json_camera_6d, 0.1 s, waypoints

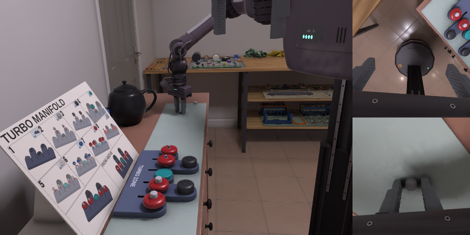R 19 -32 1366, 4 93 35, -69 -23 69, 30. L 108 -139 461, 5 93 35, -56 -27 79, 110. Camera 475, -5 -93 -35
{"right": {"position": [0.019, -0.032, 1.366], "rotation": [-0.724, 0.272, -0.634, -0.689, -0.227, 0.689], "gripper": 0.030}, "left": {"position": [0.108, -0.139, 0.461], "rotation": [-0.829, 0.238, -0.506, -0.556, -0.267, 0.787], "gripper": 0.110}}

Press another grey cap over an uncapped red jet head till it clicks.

{"right": {"position": [0.019, -0.033, 1.366], "rotation": [-0.724, 0.274, -0.633, -0.688, -0.221, 0.691], "gripper": 0.000}, "left": {"position": [0.108, -0.138, 0.461], "rotation": [-0.829, 0.238, -0.506, -0.556, -0.268, 0.787], "gripper": 0.110}}
